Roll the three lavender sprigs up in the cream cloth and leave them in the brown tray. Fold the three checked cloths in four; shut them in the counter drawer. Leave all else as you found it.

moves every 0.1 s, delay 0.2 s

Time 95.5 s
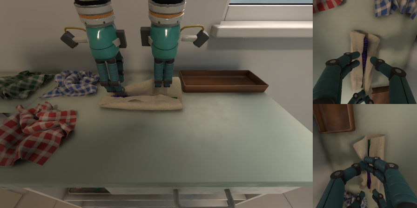C542 R504543323500597524499524403000t500496641i512506644m488506644e575471289 L474544324500599516501484599025t500522645i512480647m488480647e410461285 E500542

L501503498497500500500t500505500i500495499m500495499
L500504499497500500500t500502500i500498499m500498499
L500504499497500500500t500505500i500494499m500494499
L500504499497500500500t500503500i500497500m500497500
L500505500497500500500t500506500i500494500m500494500
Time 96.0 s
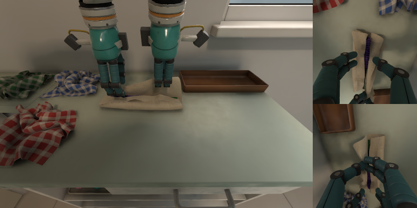C542 R504543323500597524499524403000t500496641i512506644m488506644e575471289 L475546324500600510501490600036t500527645i512474647m488474647e412463286 E500542

L500505500497500500500t500503500i500497500m500497500
L500506499497500500500t500505500i500495500m500494500
L500507500497500500500t500503500m500497500
L500508500t500505500i500495500m500495500
L500508499498500500500t500503500i500497500m500497500
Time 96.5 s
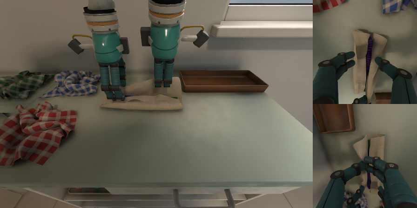C542 R504543323500597524499524403000t500496641i512506644m488506644e575471289 L475548323500600504501496600047t500533645i512468646m488468646e413465286 E500542

L500509499498500500500t500505500i500495500m500495500
L500508500
L500507500
L500507500
L500507500
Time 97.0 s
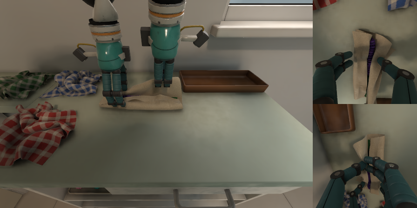C542 R504543323500597524499524403000t500496641i512506644m488506644e575471289 L475553323500600500501500600059t500539645i512463646m488463646e415468287 E500542

L500506500
L500505500
L500504500
hold
hold
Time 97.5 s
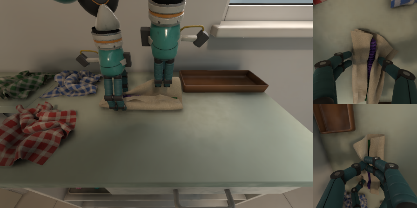C542 R504543323500597524499524403000t500496641i512506644m488506644e575471289 L475556323500600500501500600061t500540645i512461646m488462646e415470287 E500542

hold
L500500500t500498500i500501500m500501500
Lt500495500i500504500m500504500
Lt500499500i500501500m500501500
Lt500495500i500504500m500504500
Lt500499500i500501500m500501500
L500500499t500496500i500503500m500503500
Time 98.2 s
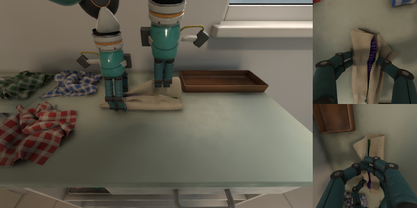C542 R504543323500597524499524403000t500496641i512506644m488506644e575471289 L475557323500600500501500600056t500537645i512463646m488464646e415471287 E500542

Lt500495500i500504500m500504500
L500500499
Lt500495499i500504499m500504499
L500501499499500500500t500496499i500504499m500504499
Lt500496499i500504500m500504500
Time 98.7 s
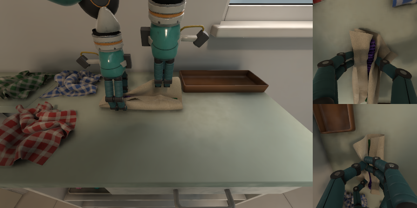C542 R504543323500597524499524403000t500496641i512506644m488506644e575471289 L475557322500600500501500600047t500532646i512467647m488467647e415471287 E500542

L500500499m500504500
L500500499
Lt500497500i500503500m500504500
Lt500497500
Lt500496500
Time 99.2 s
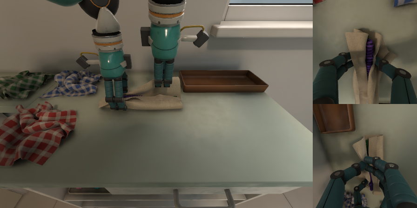C542 R504543323500597524499524403000t500496641i512506644m488506644e575471289 L475557322500600500501500600042t500529645i512471646m488470646e415471287 E500542

Li500503500m500504500
Lt500496499m500504499
Li500503499
Lm500504499
Lt500497500
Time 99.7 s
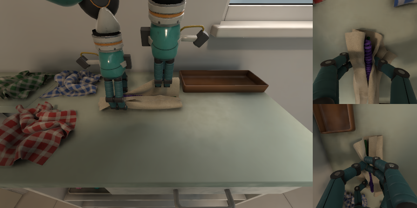C542 R504543323500597524499524403000t500496641i512506644m488506644e575471289 L475557322500600500501500600036t500526645i512473646m488472646e415471287 E500542

Li500502500
Lm500502500
Lt500498500i500502500m500503500
Li500502500
Lt500498500i500502500m500503500
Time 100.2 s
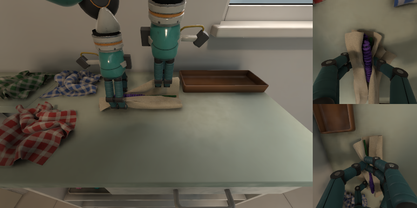C542 R504543323500597524499524403000t500496641i512506644m488506644e575471289 L475557322500600500501500600031t500523645i512476646m488475646e415471287 E500542

Lt500498500i500502500
Lt500498500i500502500m500503500
Lt500498500
hold
Lt500499500
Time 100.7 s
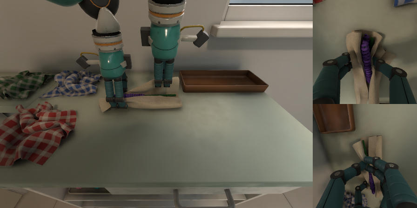C542 R504543323500597524499524403000t500496641i512506644m488506644e575471289 L475557322500600500501500600026t500521645i512478646m488477646e415471287 E500542

Lt500502500i500498500m500499500
L499500501t500507501i500494501m500495501
L500500502t500510501i500491501m500492501
L500500502m500493500
Lt500505500
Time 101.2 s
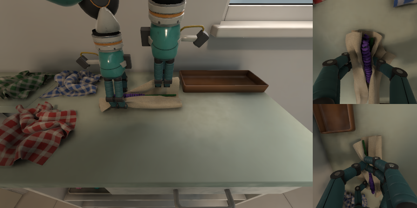C542 R504543323500597524499524403000t500496641i512506644m488506644e575471289 L475557322500600500501500600032t500525645i512476646m488475647e415471287 E500542

hold
hold
hold
hold
L500497500m500501500
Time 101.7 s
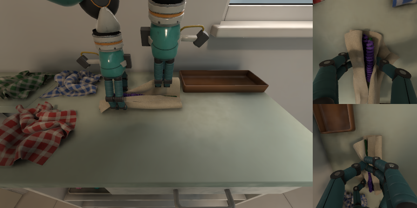C542 R504543323500597524499524403000t500496641i512506644m488506644e575471289 L475557322500600500501500600044t500531646i512470647m488470646e415471287 E500542

L500494501t500499500i500501500
L500492502t500495499i500503499m500503499
L500492502i500504500
L500492502t500495499m500503500
L500493503i500503499m500503500
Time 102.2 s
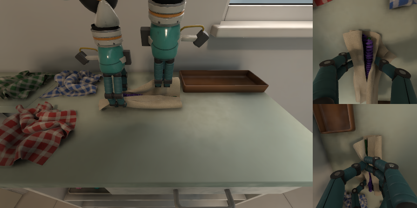C542 R504543323500597524499524403000t500496641i512506644m488506644e575471289 L475554323500600500501500600041t500529645i512471646m488471646e415470287 E500542

L500494505t500497499i500503499
L501496507500499500500t500497500m500503500
L501497509500498500500i500502500
L500498511500498500500
L500498513500497500500t500500501i500501501m500502501
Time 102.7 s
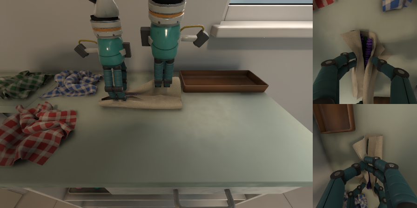C542 R504543323500597524499524403000t500496641i512506644m488506644e575471289 L475551326500600500500500600032t500524644i512476646m488475646e416468287 E500542

L500498514501497500500t500499500m500501500
L500499512501497500500t500497500i500502500m500502500
L500500511500497500500t500501500i500499500m500501500
L501501509500497500500t500497500i500502500m500503500
L501502507500497500500t500498501i500502501
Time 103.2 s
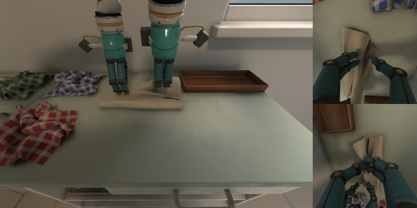C542 R504543323500597524499524403000t500496641i512506644m488506644e575471289 L475550332500600500495500600028t500522645i512477646m488477646e419469288 E500542

L500504506500497500500t500499500i500501500m500501500
L500506506500497500500t500497499i500503499m500502499
L501506505500497500500t500499500i500501500m500500501
L501504504500497500500t500496499i500503499m500502499
L500502502m500502500
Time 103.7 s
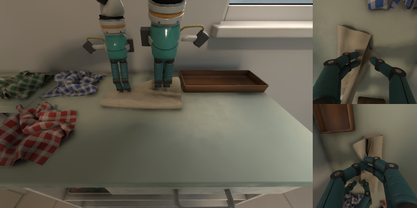C542 R504543323500597524499524403000t500496641i512506644m488506644e575471289 L475552336500600500489501599023t500520645i512479646m488480646e422471289 E500542

Lt500500501i500502500m500503500
Lt500499500m500501500
Lt500502501i500501501m500501501
Lt500498500i500501500m500501500
R500501502 L501500503502501501500t500501500i500501500
R500503504499500500500 L502501506504503501500t500501500
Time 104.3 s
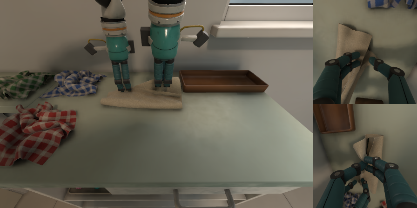C542 R504543323500597524499524403000t500496641i512506644m488506644e575471289 L475553337500600500487501599019t500518645i512481646m488481646e423471289 E500542

R500504506498500500500 L504501507504504500500
R500505507498500500500 L504501509505504500500
R500506509497500500500 L504501510505505500500
R500507510497500500500 L504501509505505500500
R500507511497500500500 L503502507504503500500
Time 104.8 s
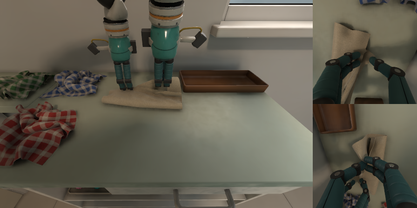C542 R504545325500598522499522402000t500496641i512506644m488506644e574472289 L476554340500600506492494600020t500519645i512482646m488482646e424471289 E500542

R500508511497500500500 L502502505503502500500
R500508510496500500500 L501503504
R500507510496500500500 L500504502
R500506510497500500500 L500505501
R500505508498500500500 L500506501
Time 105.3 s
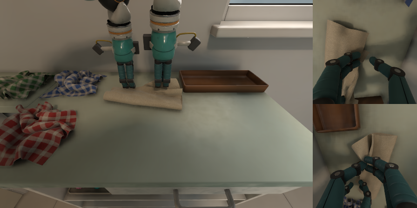C542 R504549331500599515499515401000t500496641i512506644m488506644e570475289 L478555344500599512498488599020t500519645i512482646m488482646e426472289 E500542

R500504506498500500500 L500506501
R500503505 L500505501
L500503500
Li500499501
Lm500499501
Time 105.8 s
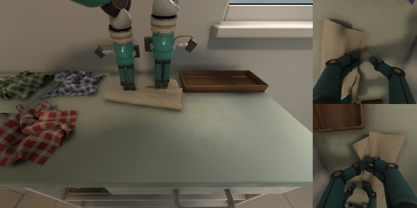C542 R504552335500599511499511401000t500496641i512506644m488506644e566477289 L478557344500599512498488599020t500519645i512483646m488482646e427474289 E500542

Lm500499501
R500500501 Li500498501
R500501502 L498502501
R500502503499500500500 L496502503
R500502504 L494502504i500497501m500498501
R500503505499500500500 L493502504
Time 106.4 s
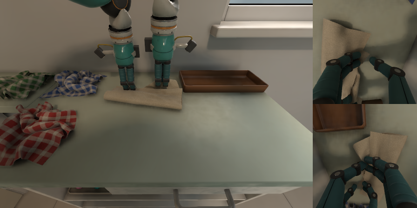C542 R504552335500599511499511401000t500496641i512506644m488506644e566477289 L478557345500599512498488599019t500519645i512483646m488483646e427474289 E500542

R500504505498500500500 L492503505
R500504505498500500500 L491503506i500498501
R500504506498500500500 L489503506
R500504507 L489503506
R500504507499500500500 L489503506
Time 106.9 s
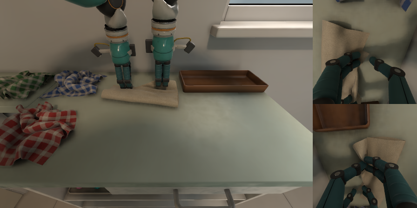C542 R504554338500600508499508400000t500496641i512506644m488506644e563479289 L474557347500599512498488599020t500519645i512482646m488482647e426474289 E500542

R500504506499500500500 L490503506
R500504505498500500500 L491503506
R500503505 L491503505
R500503505499500500500 L492503504i500498502
R500502504 L494503503m500498501
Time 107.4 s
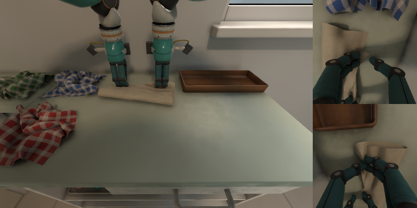C542 R504556341500600504499504400000t500496641i512506644m488506644e559480289 L470557350500599512498488599020t500519645i512482646m488482647e425475289 E500542

L496503502
R500500501
hold
Lm500499500
L498503500t500502500i500496501m500497500
L498500500
L498496501t500503500i500494500m500495500
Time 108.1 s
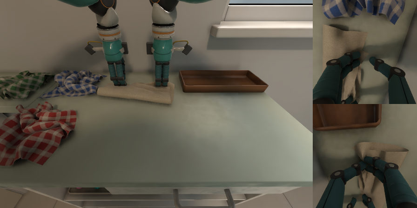C542 R504557342500600504499504400000t500496641i512506644m488506644e556481289 L468557351500599512498488599020t500519645i512482647m488482647e424475289 E500542

L499493501i500494500m500497500
L500490500t500504500i500494499m500497499
L501490498i500498499
L501492497499501500500t500505501i500498500m500497500
L500493495497502500500t500503500m500497500
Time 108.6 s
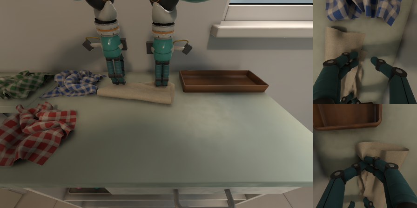C542 R504557342500600504499504400000t500496641i512506644m488506644e557481289 L468553351500599512498488599030t500523645i512476647m488477646e423473289 E500542

L500492492496503500500t500505500i500496500m500495500
L501492490495504500500m500496500
L502493489494505500500t500503500i500496500m500496500
L502493488493505500500t500504500i500496500m500496500
L502493487493505500500t500504500i500496500m500496500
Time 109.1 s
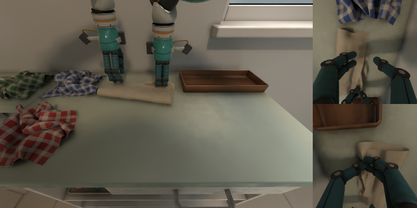C542 R504557342500600504499504400000t500496641i512506644m488506644e557481289 L468549347501600506503494600040t500529645i512472647m488472646e422470289 E500542

L502494486493505500500t500505500i500495500m500495500
L501494486493506500500
L501495487494505500500t500505500i500495500m500495500
L501496489494504500500
L501497490494504500500t500505500i500495500m500495500
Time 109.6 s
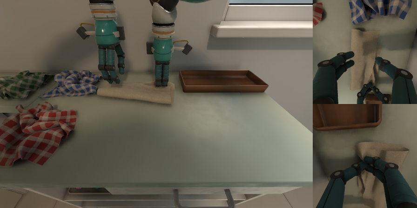C542 R504557342500600504499504400000t500496641i512506644m488506644e557481289 L469545340501600493513507599050t500534645i512467647m488467646e422469289 E500542

L501498492496503500500i500496500
L501499496498502500500
L500500499
hold
hold
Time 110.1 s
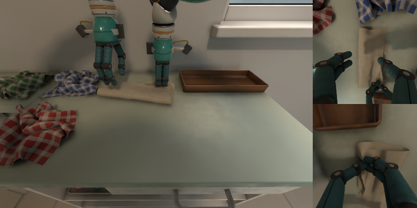C542 R504557342500600504499504400000t500496641i512506644m488506644e557481289 L469544335500599486519514597061t500539645i512462647m488462646e422468289 E500542

L502504497502500500500e499497500
L505507494503500500500
L507509492505501500500
L507512492505501500500
L506512493505501500500
L505511494504501500500
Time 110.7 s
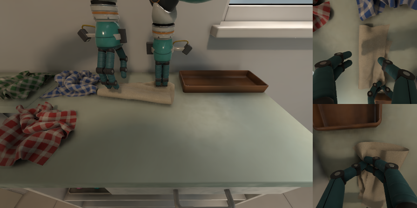C542 R504557342500600504499504400000t500496641i512506644m488506644e556481288 L471547333500600491519509598061t500540645i512461647m488462646e421468288 E500542

L503511496503500499500
L501511498
L500510500501500500500
L501509500
L501508500
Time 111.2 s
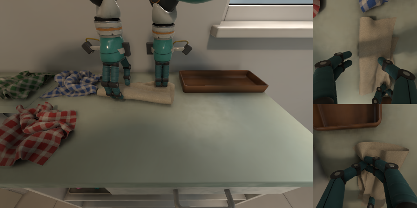C542 R504557342500600504499504400000t500496641i512506644m488506644e556481288 L473553331500600497520503598061t500540645i512461647m488462646e419470288 E500542

L500506499
hold
L500501500
hold
Lt500501500
